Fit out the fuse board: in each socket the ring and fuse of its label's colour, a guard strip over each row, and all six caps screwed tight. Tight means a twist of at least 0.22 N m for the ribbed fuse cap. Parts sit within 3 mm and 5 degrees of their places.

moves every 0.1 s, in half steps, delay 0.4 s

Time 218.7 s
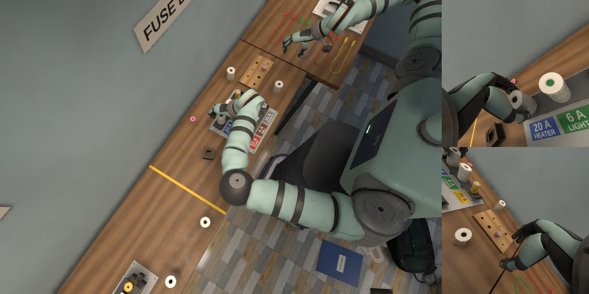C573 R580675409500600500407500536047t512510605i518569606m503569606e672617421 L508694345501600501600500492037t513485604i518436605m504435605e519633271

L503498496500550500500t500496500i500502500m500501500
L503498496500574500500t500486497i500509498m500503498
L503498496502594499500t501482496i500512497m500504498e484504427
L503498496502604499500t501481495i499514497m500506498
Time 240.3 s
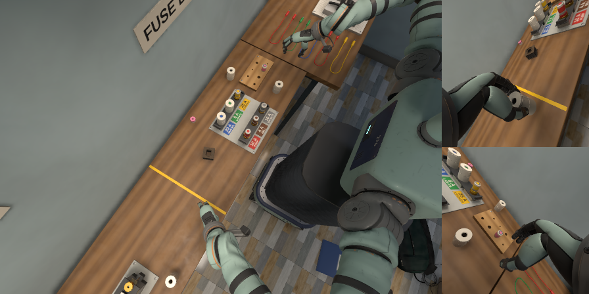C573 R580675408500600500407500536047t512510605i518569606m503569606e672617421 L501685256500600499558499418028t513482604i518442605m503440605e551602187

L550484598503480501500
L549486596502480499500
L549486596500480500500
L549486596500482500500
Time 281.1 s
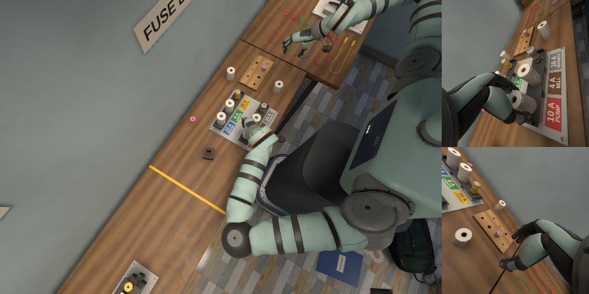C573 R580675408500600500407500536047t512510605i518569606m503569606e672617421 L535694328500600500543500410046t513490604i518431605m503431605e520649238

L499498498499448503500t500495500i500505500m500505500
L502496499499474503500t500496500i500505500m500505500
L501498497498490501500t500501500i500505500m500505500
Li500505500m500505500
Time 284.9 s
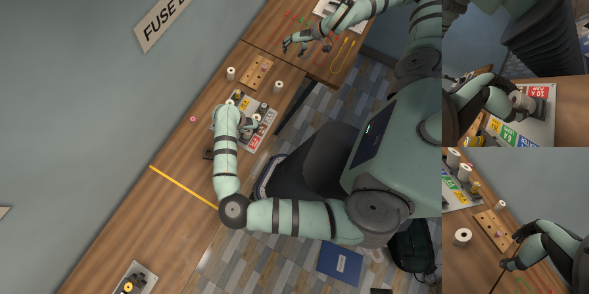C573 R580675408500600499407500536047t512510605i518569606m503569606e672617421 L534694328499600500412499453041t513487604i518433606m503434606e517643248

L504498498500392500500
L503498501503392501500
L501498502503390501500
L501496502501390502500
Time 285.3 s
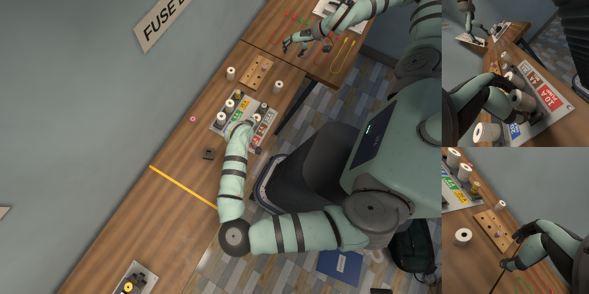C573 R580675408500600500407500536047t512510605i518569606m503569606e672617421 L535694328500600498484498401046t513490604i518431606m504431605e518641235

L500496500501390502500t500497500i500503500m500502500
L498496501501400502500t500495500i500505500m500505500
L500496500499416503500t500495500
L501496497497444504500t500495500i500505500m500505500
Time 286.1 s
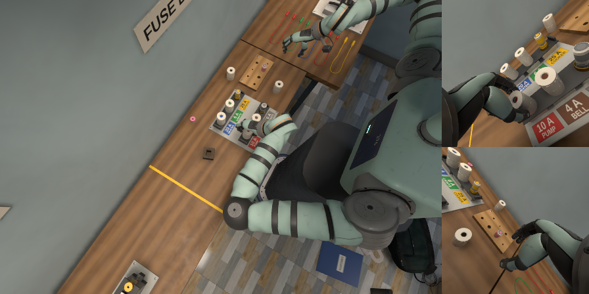C573 R580675409500600500407500536047t512510605i518569606m503569606e672617421 L534694329500600501593500463036t513485604i518436606m504436605e521652253

L503498496500564500500t500494499i500505499m500501500
L502498495499586498500t501483497i499510497m500503499
L503498496500602500500t502475494i499516496m500505498
L503498496500610500500t501476493i499518495m500507497
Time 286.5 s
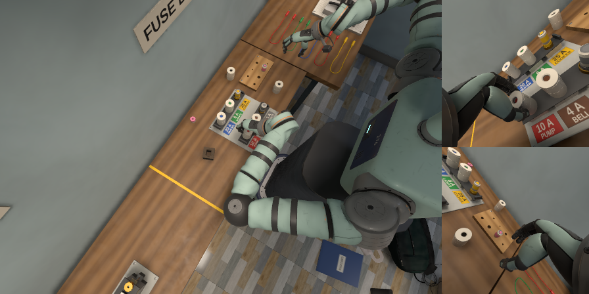C573 R580675408500600500407500536047t512510605i518569606m503569606e672617421 L534694329500600500585500447032t513486605i518440606m504441605e520652251

L503498496499610498500t501476492i499520494m500508497
L502498495501610497500t501477493
L500498496502608499500m501509497
L500496496502608499500t502478493
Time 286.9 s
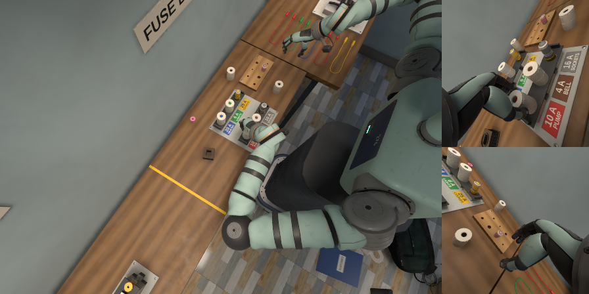C573 R580675408500600500407500536047t512510605i518569606m503569606e672617421 L535694328500600498523499403028t513481604i518440606m503441605e519647236

L500496496499608498500
L500498496499610498500
L500496496499608498500
L500496496499598498500
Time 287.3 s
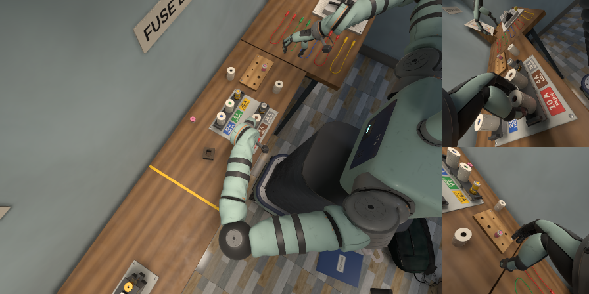C573 R580675409500600500407500536047t512510605i518569606m503569606e672617421 L535694328499600500445499417028t512481604i517440606m503441605e517640237

L500496496500586500500t501483495i500516496m500507498
L500496496500556500500t500494499i500505499m500502499
L500496496500526500500t500501500i500499500m500499500
L499496494501504502500i500498500
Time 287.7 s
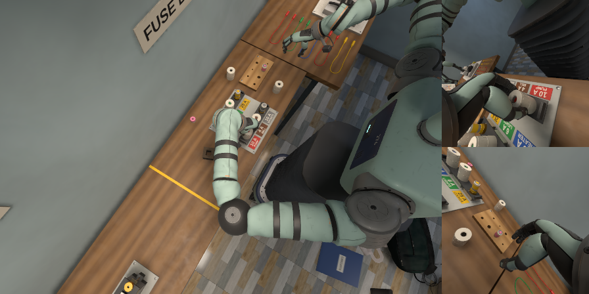C573 R580675409500600500407500536047t512510605i518569606m503569606e672617421 L535695328500600500404500471028t512481604i517440606m503441605e517642253

L502496495498488501500t500502500i500498500m500498500
L503496496498460501500t500502500i500498500m500498500
L501498497500434500500t501506500i500496500m500495500
L501498497500414500500t501507500i500494500m501493500
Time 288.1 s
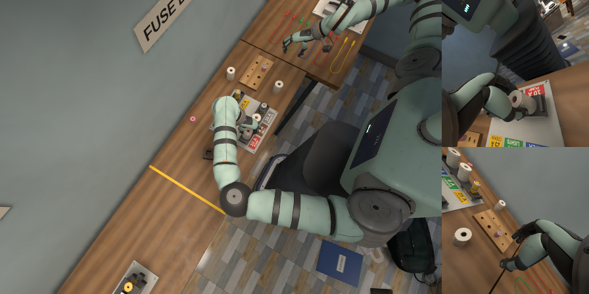C573 R580675408500600500407500536047t512510605i518569606m503569606e672617421 L534694328500600500400500496032t512483604i517437606m503439605e518641259

L501498497500398500500
L501496497503392501500m500497500
L504498498503390501500t500501500i501500500
L504498500500390500500
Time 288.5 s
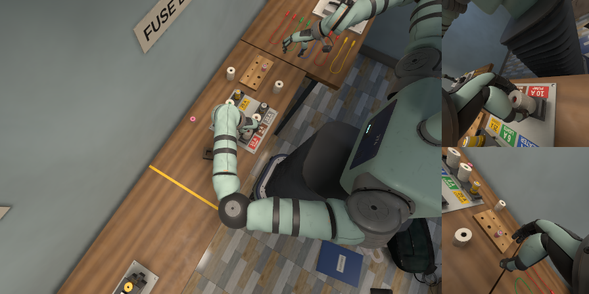C573 R580675408500600500407500536047t512510605i518569606m503569606e672617421 L534695328500600499416499445043t512488604i517433606m503433605e517642248

L504496500502392499500
L503496501503392501500
L501496502503392501500
L500496500503390501500
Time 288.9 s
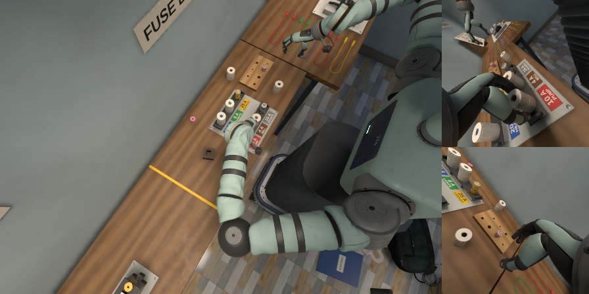C573 R580675408500600500407500536047t512510605i518569606m503569606e672617421 L535695328500600498485498401047t512490604i518431606m503431605e517638235

L500498500501392502500t500497500i500503500m500503500
L500496500499400503500t500494500i500505500m500505500
L500496500499414503500m500505500
L502496499499444503500t500495500i500506500m500505500
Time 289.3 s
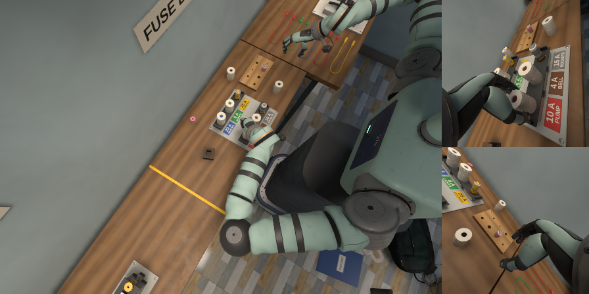C573 R580675408500600500407500536047t512510605i518569606m503569606e672617421 L535695328501600500562499422046t512490604i518432606m503431605e518645239

L501496497498472501500t500496500i500507500m500505500
Lt501501500i500507500m500505500
L501498497498498501500i500507500m500506500
Li500502499m500505500
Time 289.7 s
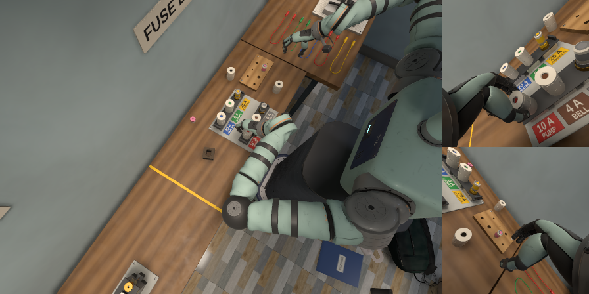C573 R580675409500600500407500536047t512510605i518569606m503569606e672617421 L534694329500600501593500463036t512486604i518437606m503436605e520650254

Lm500506500
L503498496500502500500t501490499i499509498m501503499
L503498496500506500500t501481496i499515496m501505497
L504498495500516500500t502474493i499519494m501508496
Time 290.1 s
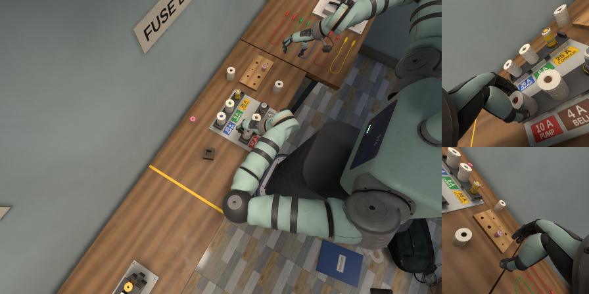C573 R580675408500600500407500536047t512510605i518569606m503569606e672617421 L534694329500600500594500467032t513487605i518442606m503442606e520650255

L504498495500540500500
L503498496499566498500t501477494i499519494
L503498496501588497500e493480427
L503498494502602499500
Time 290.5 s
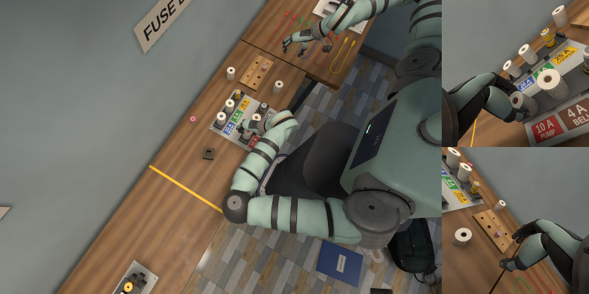C573 R580675409500600499407500536047t512510605i518569606m503569606e672617421 L534694329500600500591500458028t513484604i518443606m504443605e520650254

L503500494500610500500
L503500494500612500500
L502498492501610497500
L500500491501608497500
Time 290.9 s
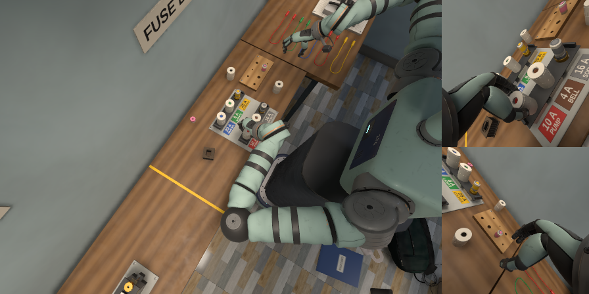C573 R580675409500600499407500536047t512510605i518569606m503569606e672617421 L535695329500600499544499410028t513483604i519442606m504442605e518646240

L496498493502608499500
L497498495502610499500
L497498495502610499500
L497498495502608499500
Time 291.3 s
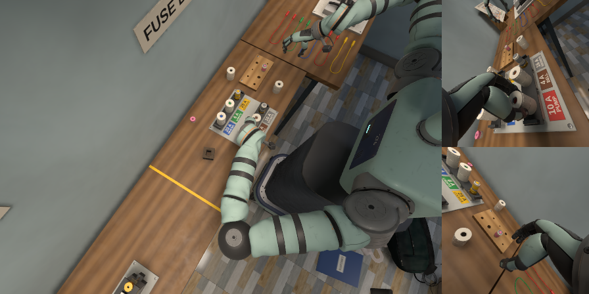C573 R580675409500600499407500536047t512510605i518569606m503569606e672617421 L535695329500600499463499407028t512482604i519442606m504441605e517637236

L497498495500600500500
L497498495500586500500t502484496i498516495m500508497
L497498495500558500500t501495499i499505499m500503499
L497496495499528503500t500501500i500499500m500499500
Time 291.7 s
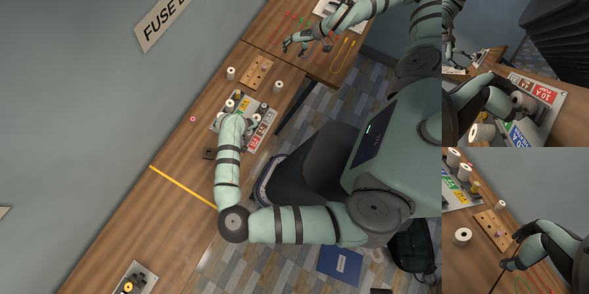C573 R580675408500600500407500536047t512510605i518569606m503569606e672617421 L535695328500600500411500454028t512482604i519442606m504441605e517640248

L497496495499504503500t500501500i501499500m500498500
L498498496500488500500t500502500i501499500m500498500
L498498496500462500500t500502500i500499500m500498500
L500498496500436500500t500505500i500494499m500495500
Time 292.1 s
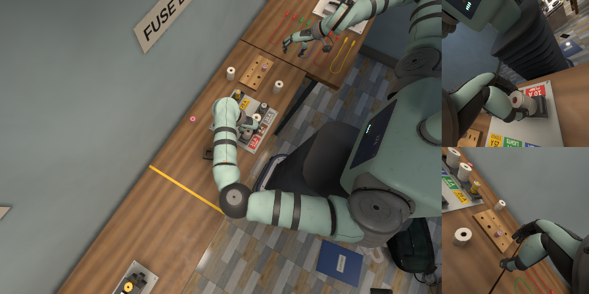C573 R580675409500600500407500536047t512510605i518569606m503569606e672617421 L535695328500600500400500498031t512484604i518440606m503440606e517640259

L501498497500412500500t500506500i499489499m500492499
L499498498501398502500t500504500
L501496497501392502500i499496500m500497500
L502496499500390500500i500501500
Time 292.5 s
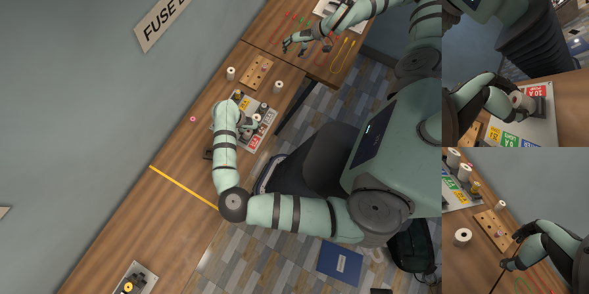C573 R580675408500600500407500536047t512510605i518569606m503569606e672617421 L535695328500600499407500462039t512487604i519436606m503436606e517641252

L504496498502394499500
L504498500503396501500i500502500
L504498500503394501500
L501496502503392501500
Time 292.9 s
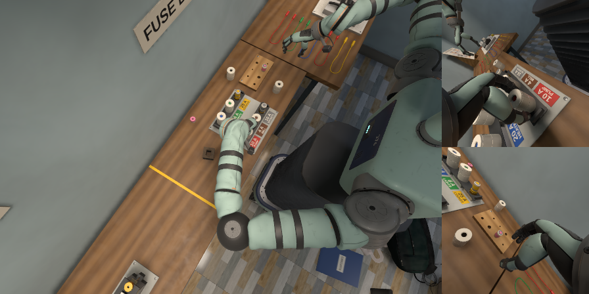C573 R580675408500600500407500536047t512510605i518569606m503569606e672617421 L534695328499600498465498407047t512490604i518430605m503431605e516637238

L498496501503390501500
L498496501501390502500t501497500i500502500m500502500
L500496500499400503500t501495500i500505500m500505500
L500496500499414503500t500495500m500505500
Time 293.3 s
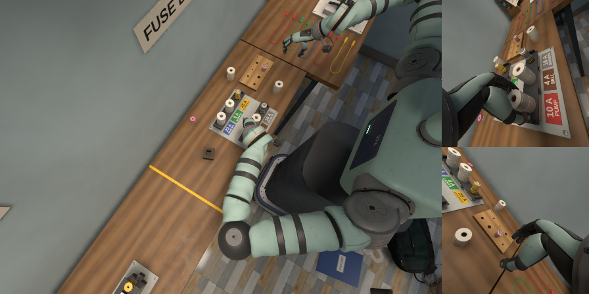C573 R580675408500600500407500536047t512510605i518569606m503569606e672617421 L535695328501600499543499410046t512490604i518431605m503431605e517641237

L500496500499442503500t500496500i500505500m500505500
L501496497499470503500t500496500i500505500m500505500
L502498495498494501500i500506500m500505500
L500498496498512501500t500502500i500506500m500505500
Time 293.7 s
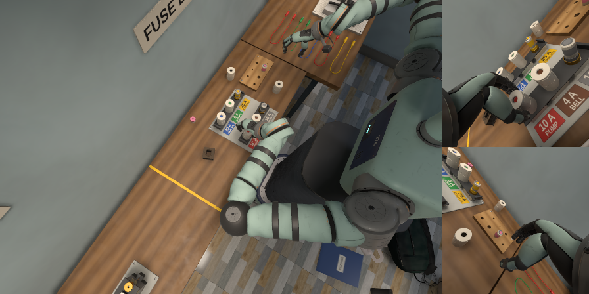C573 R580675409500600500407500536047t512510605i518569606m503569606e672617421 L534695329501600501591500458038t513486604i518435606m503436605e519648252

L501498497500536500500i500501500m500505500
L501498497500562500500t499500500i500502500m500501500
L503498496500584500500t500490499i500507498m500503499e494480429
L504498495500600500500t501481496i499513496m500505497
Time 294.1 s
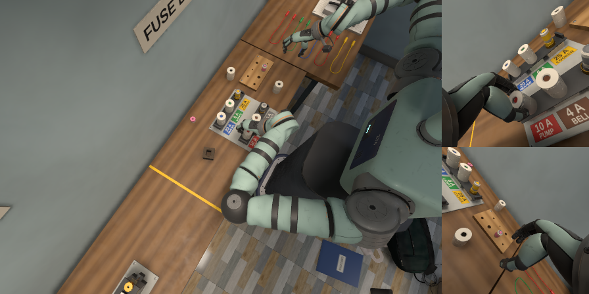C573 R580675408500600500407500536047t512510605i518569606m503569606e672617421 L534695329500600500591500458032t513485604i518440606m503441606e519648254

L504498495499610498500t502475493i499518494m501508496
L503498496499610498500t502478494m501508497
L503498496501608497500
L502496495501604497500
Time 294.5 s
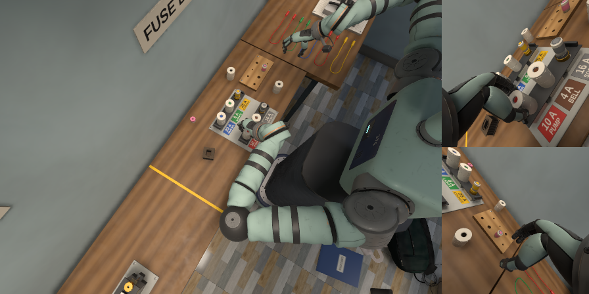C573 R580675408500600500407500536047t512510605i518569606m503569606e672617421 L534695328500600499545499411028t513482604i518440605m503442605e518644240

L500496496502604499500
L500496496502606499500
L502496495501608497500
L502496495499610498500
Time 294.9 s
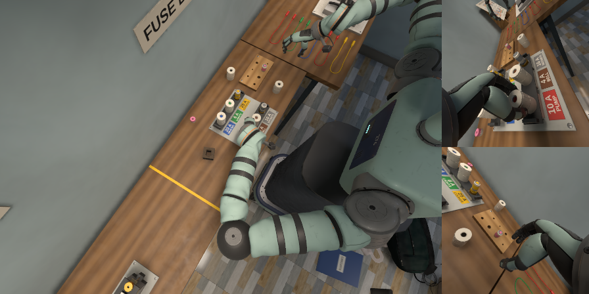C573 R580675409500600500407500536047t512510605i518569606m503569606e672617421 L534695328499600499466498406028t512481604i518440605m503441605e516635236

L502496495499602498500
L499496494499590498500
L501496493500564500500
L500496491498534501500
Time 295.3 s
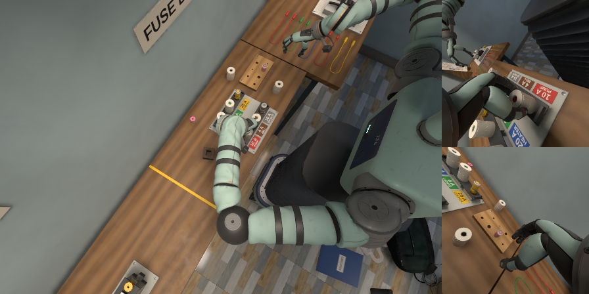C573 R580675409500600500407500536047t512510605i518569606m503569606e672617421 L535695329499600500413499451028t512481604i518440605m503441605e516638248

L500496491498516501500t495480494i500520495
hold
hold
Lt493480494i500519494
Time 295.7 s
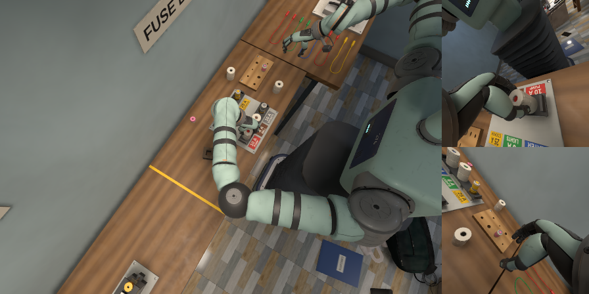C573 R580675409500600499407500536047t512510605i518569606m503569606e672617421 L535695329500600501400500497027t518481604i517439605m503443605e517639259

hold
hold
L500494491t495488497i500512497m501504499
Lt499498500i500502500m500501500
Lt500501500i500499500m500499500
